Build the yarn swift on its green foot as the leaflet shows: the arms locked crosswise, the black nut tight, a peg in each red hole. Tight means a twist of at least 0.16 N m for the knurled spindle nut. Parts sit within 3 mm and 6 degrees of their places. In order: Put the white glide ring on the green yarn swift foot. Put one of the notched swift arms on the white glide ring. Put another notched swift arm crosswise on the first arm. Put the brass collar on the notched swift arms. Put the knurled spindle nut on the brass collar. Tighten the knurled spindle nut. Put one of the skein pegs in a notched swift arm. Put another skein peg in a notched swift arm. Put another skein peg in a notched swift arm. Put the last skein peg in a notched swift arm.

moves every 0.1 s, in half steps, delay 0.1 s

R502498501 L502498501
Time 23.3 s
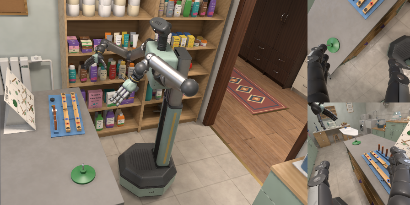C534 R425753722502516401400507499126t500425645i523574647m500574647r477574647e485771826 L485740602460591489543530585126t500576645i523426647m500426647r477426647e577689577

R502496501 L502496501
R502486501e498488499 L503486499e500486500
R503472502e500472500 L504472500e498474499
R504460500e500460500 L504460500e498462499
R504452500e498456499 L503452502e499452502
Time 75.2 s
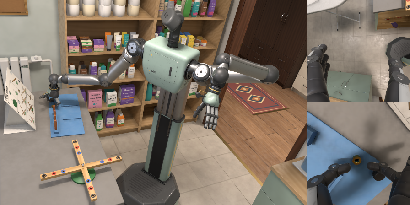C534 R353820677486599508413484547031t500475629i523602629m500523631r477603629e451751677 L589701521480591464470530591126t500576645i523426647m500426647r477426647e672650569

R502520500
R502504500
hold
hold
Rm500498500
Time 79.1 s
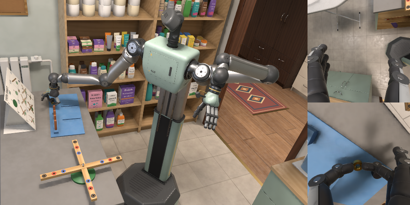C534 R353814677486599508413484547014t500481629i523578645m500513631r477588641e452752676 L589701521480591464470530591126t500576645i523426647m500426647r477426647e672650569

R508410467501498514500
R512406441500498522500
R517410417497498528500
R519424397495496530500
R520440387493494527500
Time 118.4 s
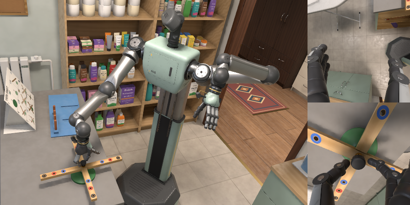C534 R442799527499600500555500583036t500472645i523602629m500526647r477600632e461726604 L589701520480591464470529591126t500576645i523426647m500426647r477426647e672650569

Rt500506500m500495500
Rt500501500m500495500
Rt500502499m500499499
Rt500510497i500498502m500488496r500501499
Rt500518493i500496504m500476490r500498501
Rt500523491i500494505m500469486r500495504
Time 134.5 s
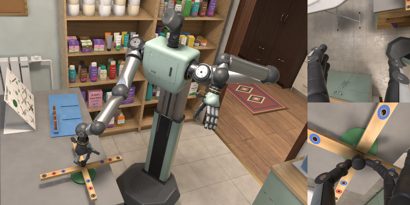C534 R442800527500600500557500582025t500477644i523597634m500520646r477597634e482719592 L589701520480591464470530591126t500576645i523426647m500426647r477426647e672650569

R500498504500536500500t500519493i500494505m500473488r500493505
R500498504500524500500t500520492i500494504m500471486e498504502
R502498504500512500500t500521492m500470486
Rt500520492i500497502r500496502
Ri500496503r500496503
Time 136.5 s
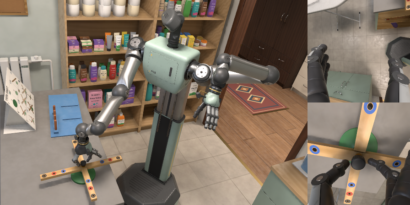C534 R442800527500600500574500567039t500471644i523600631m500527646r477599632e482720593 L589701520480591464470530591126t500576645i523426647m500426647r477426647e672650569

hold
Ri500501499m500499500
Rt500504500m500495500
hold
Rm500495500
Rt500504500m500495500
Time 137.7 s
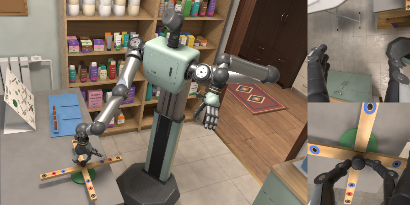C534 R442800527500600500574500567025t500476644i523599632m500519646r477600631e482720593 L589701520480591464470530591126t500576645i523426647m500426647r477426647e672650569

R500496502500522500500i500494505m500470486r500493505
R500496502500538500500i500493505r500493505
R500496502500536500500i500493505e500500500
R500496502498524500500i500493504r500493504
R500498504498514500500t500519493i500493504
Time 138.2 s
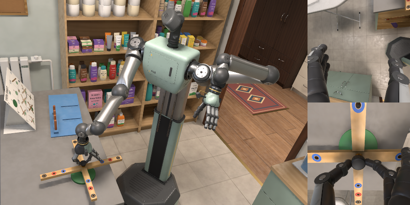C534 R442800527500600500588500547024t500477644i523589640m500519646r477589640e482720592 L589701520480591464470530591126t500576645i523426647m500426647r477426647e672650569

R500498504i500494504r500495503
Ri500493503r500494503
hold
Rt500515495i500499500m500477491r500498501
Rt500505499i500504499m500492498r500502499
Rt500499500m500500501r500504498
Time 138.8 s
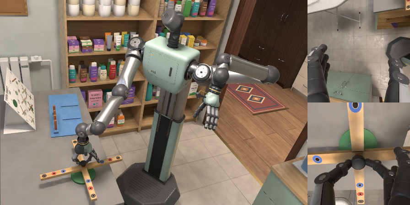C534 R442800526500600500589500546024t500477644i523580644m500519646r477581644e482720592 L589701520480591464470530591126t500576645i523426647m500426647r477426647e672650569

Ri500502499m500501500
hold
Rt500499500m500500499
Rt500497500m500502500
Rt500496500m500503500
hold
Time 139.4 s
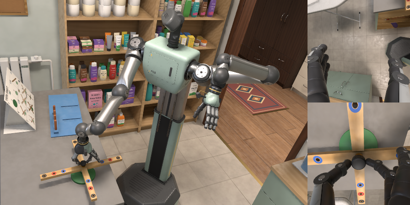C534 R442800526500600500589500545030t500475644i523584642m500522646r477585642e482720592 L589701520480591464470529591126t500576645i523426647m500426647r477426647e672650569

Rt500499500i500505497m500503500r500505497
Rt500499500i500511493m500503500r500511493
Ri500513491r500513491
Ri500512491r500511492
Rt500499501i500508493r500507494
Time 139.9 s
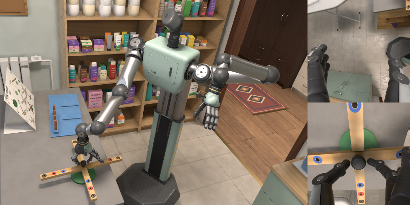C534 R442800526500600500589500545037t500472644i523593637m500527646r477594636e482720592 L589701520480591464470530591126t500576645i523426647m500426647r477426647e672650569

Ri500505496r500504496
R500494504t500500501i500503497m500499500r500502498
R500480504t500501500
R498464504500500502500r500503498
R491458509493498505500r500504496e505516509
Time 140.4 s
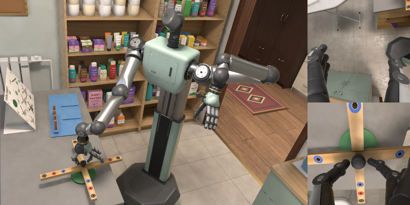C534 R442798526500600500589500545037t500471645i523602630m500527646r477599632e482720592 L589701520480591464470530591126t500576645i523426647m500426647r477426647e672650569

R482460514487496511500r500503497e505548527
R478466520482496514500e489574551
R473474523480492518500e476592576
R471482527476488522500e489592583
R462486534471486527500e517590584
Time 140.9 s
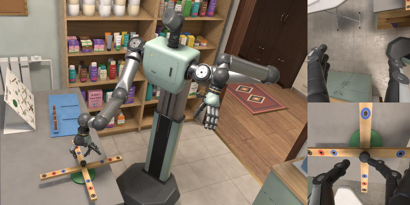C534 R438789529489599487587516548037t500472645i523602629m500526646r477602629e481734602 L590701520480591464470529591126t500576645i523426647m500426647r477426647e672650569

R447486543468482535500e544588593
R430486557471478543500e561584605
R410484569479476548500e553570606
R399486578489474547500e536552594
R401490582504474541500e507532571
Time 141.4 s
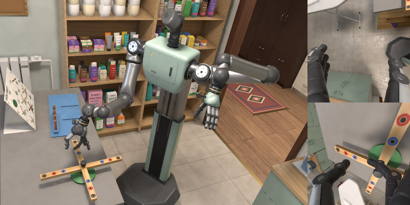C534 R421784540464584460565554554036t500472645i523602629m500526646r477602629e490757629 L590701520480591464470529591126t500576645i523426647m500426647r477426647e672650569

R402494588516474536500e477520562
R410494589525476531500e459514560
R417496598529476527500e453510563
R422496606532476523500e457510568
R434498610532478521500
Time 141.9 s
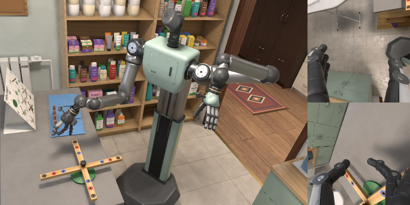C534 R396783563448577462530558576036t500472645i523602629m500526646r477602629e484763647 L589701520480591464470529591126t500576645i523426647m500426647r477426647e672650569

R441498616534478522500
R449500617534478520500
R459502620535478516500
R467504625537478514500
R473506624535480512500e507498571
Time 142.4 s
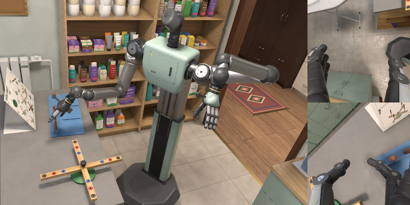C534 R380783595441577475502533594036t500472645i523602629m500526646r477602629e478764667 L589701520480591464470530591126t500576645i523426647m500426647r477426647e672650569

R476510628533480510500e519498564
R483514625529480507500e540504538
R487518623525480507500
R490526628519476508500
R493534622509476509500e570510443
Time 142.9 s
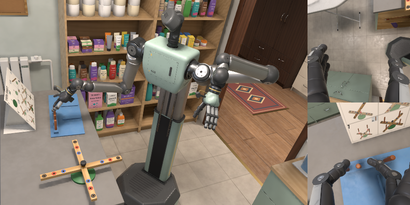C534 R374787632437577486479501598036t500472645i523602629m500526646r477602629e492766675 L589701521480591464470530591126t500576645i523426647m500426647r477426647e672650569

R497550602501478512500e542504460
R500554580495482512500e519502490
R501548550493488507500e510500505
R499534524496494504500
R501518510
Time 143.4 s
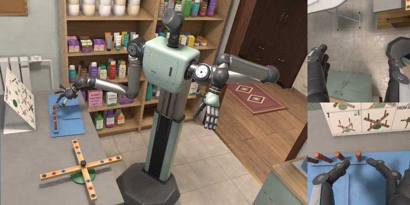C534 R373798652434571475464499593036t500472645i523602629m500526646r477602629e498766671 L589701520480591464470530591126t500576645i523426647m500426647r477426647e672650569

R502504502
hold
R500498500
hold
hold
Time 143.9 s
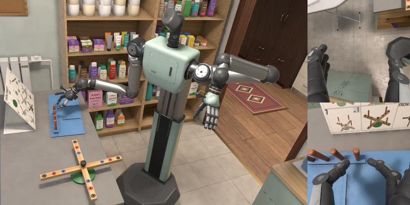C534 R373800653434571474463500593036t500472645i523602629m500526646r477602629e498766671 L589701520480591464470529591126t500576645i523426647m500426647r477426647e672650568

R498500502
hold
hold
hold
R494508497t500503500m500498500
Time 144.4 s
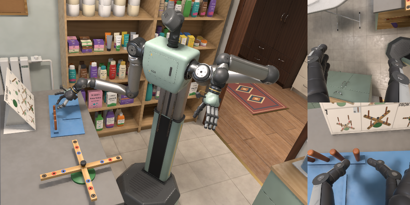C534 R373800653434571474463500593036t500472645i523602629m500526646r477602629e498766671 L589701520480591464470530591126t500576645i523426647m500426647r477426647e672650568

R487518493t500501500m500499500
R481524490t500506499i500499501m500491498r500498502
R481524492t500501500i500501500m500499500r500501500
R483522492t500502500m500498500
R487518495t500509498i500497503m500489497r500497502
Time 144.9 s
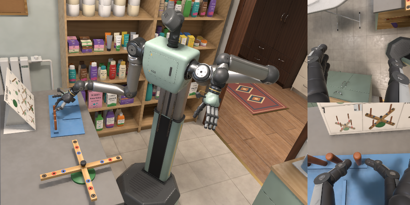C534 R369806650434571474463500593029t500475645i523603629m500522646r477603629e495766671 L589701520480591464470530591126t500576645i523426647m500426647r477426647e672650568

R492510497t500501500i500499501m500500501r500499500
Rt500503499m500497499r500501499
Rt500497501i500501499m500506502r500502498
Rt500498501
Rr500504496
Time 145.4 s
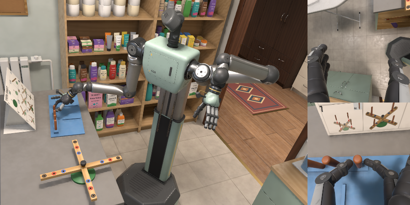C534 R367808649434571474463500593024t500478644i523602630m500520646r477598633e494766671 L589701520480591464470530591126t500576645i523426647m500426647r477426647e672650569

Rr500503498
Rt500503500m500496500r500506495
Rt500505500m500495500
Rt500505500m500495500r500503497
Rt500505500m500495500
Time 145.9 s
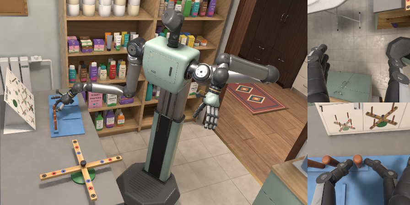C534 R367808649434571474463500593021t500480645i523602629m500518647r477602630e494766671 L589701520480591464470530591126t500576645i523426647m500426647r477426647e672650568

Rt500505500m500495500
Rt500505500m500495500
Rt500505500m500494500
Rt500505498i500499501m500491496r500499501
Rt500510495i500495504m500482491r500494505
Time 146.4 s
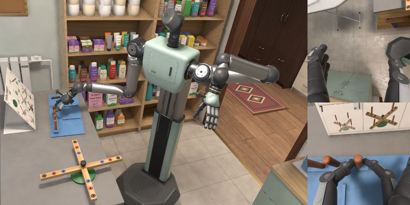C534 R367808649434571474463500593012t500484645i523602629m500514648r477603629e494766671 L589701520480591464470530591126t500576645i523426647m500426647r477426647e672650569

Rt500515492i500494505m500476487
R500490502t500515493i500494505r500494505
R500476502t500516493i500494505m500477489r500494505
R500460500i500494505r500493505
R502450498i500493505r500493505
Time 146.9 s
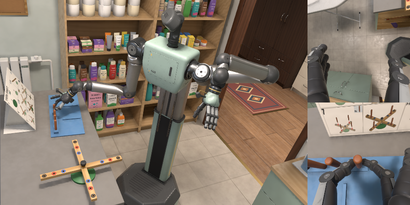C534 R367803649434571474463500593010t500485644i523594636m500512646r477593637e493766670 L589701520480591464470530591126t500576645i523426647m500426647r477426647e672650569

R503430492r500493504
R504410484502498498500r500493504
R504396466506496497500i500497502r500493504
R508394445509496495500i500497502r500493504
R512396421511492495500
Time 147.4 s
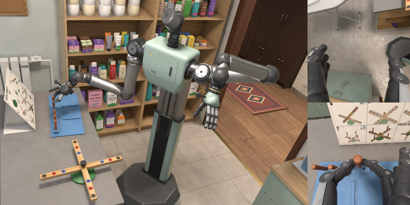C534 R369779641436573475461497592009t500485644i523587641m500512646r477583643e487765661 L589701520480591464470530591126t500576645i523426647m500426647r477426647e672650568

R516412407509490495500
R519426397506488497500
R522436388504486496500
R524448384502484496500
R525458382498482498500
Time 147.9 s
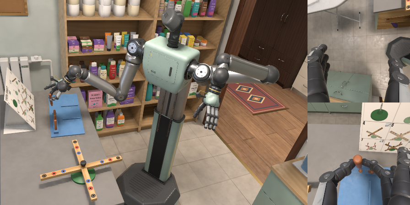C534 R373761616441576474452493587009t500485644i523586642m500512646r477580644e480763653 L589701520480591464470530591126t500576645i523426647m500426647r477426647e672650569

R529468378496480498500e477482453
R531474381496480498500e479482453
R535478375496480498500
R539484379496480498500
R543486382496480498500
